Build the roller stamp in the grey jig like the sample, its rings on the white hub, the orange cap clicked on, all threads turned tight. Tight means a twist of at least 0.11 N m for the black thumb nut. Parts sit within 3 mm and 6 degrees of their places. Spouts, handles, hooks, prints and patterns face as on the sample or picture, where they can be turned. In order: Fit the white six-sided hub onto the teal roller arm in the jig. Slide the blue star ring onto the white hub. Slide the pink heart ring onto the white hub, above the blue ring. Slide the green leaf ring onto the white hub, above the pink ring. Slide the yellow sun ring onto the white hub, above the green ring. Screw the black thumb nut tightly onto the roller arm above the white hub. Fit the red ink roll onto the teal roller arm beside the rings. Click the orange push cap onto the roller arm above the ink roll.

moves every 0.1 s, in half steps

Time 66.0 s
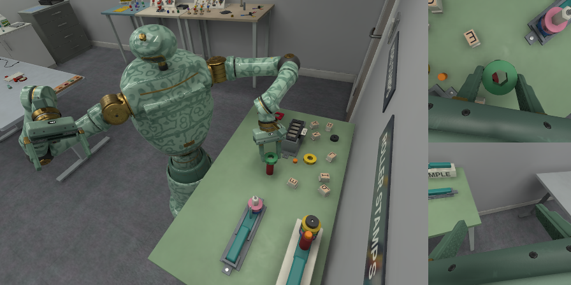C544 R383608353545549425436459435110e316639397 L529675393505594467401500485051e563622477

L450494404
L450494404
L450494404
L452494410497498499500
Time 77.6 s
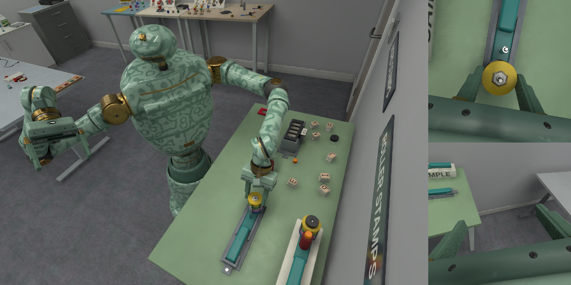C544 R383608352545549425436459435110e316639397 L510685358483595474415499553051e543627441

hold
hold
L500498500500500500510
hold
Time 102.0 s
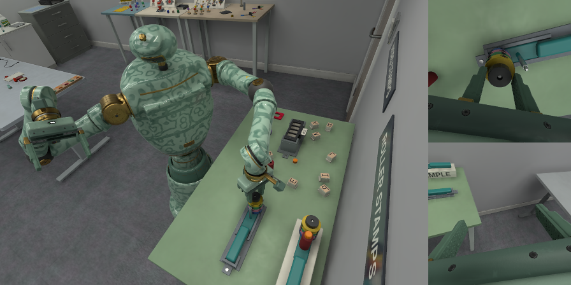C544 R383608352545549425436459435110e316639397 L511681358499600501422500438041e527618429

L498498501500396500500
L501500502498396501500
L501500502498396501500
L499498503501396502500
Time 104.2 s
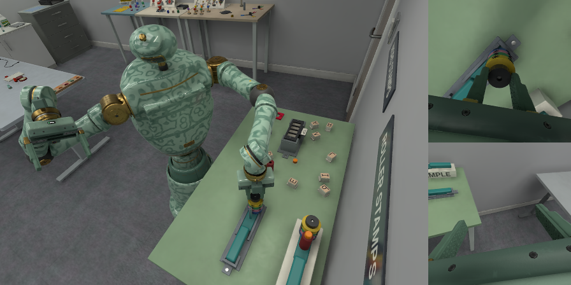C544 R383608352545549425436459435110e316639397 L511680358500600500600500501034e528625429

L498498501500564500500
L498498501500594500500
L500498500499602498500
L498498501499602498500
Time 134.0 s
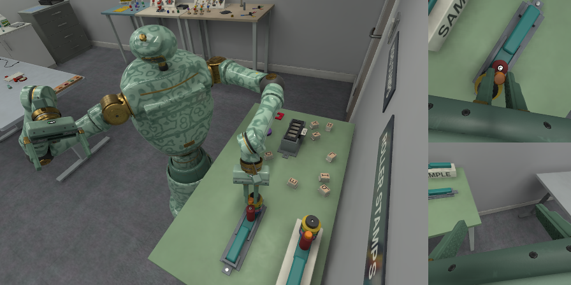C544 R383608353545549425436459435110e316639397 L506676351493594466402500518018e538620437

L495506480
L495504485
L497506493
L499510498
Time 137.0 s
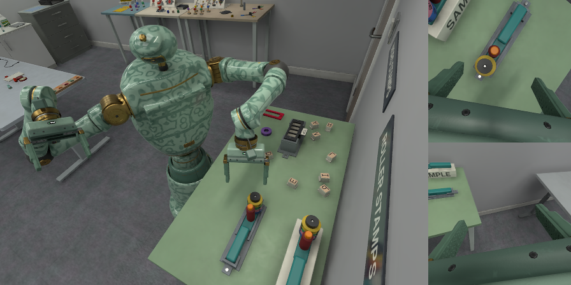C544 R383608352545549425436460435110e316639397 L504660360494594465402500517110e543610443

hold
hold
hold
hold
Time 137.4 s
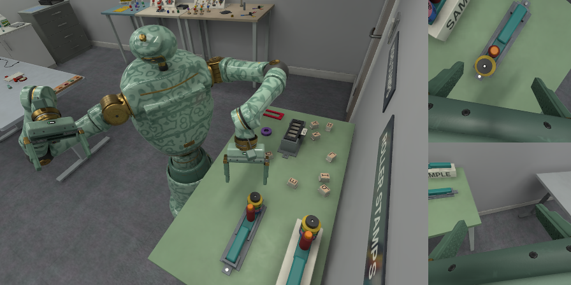C544 R383608352545549425436459435110e316639397 L504660360494594465402500517110e543610443

hold
hold
hold
hold
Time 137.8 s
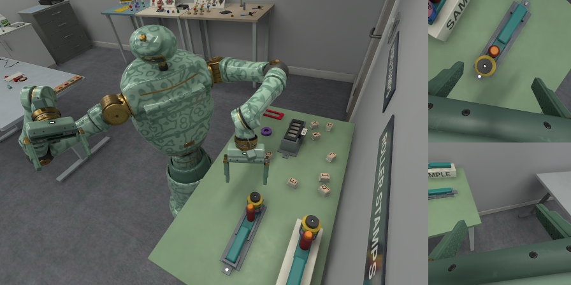C544 R383608353545549425436459435110e316639397 L504660360494594465402500517110e543610443

done
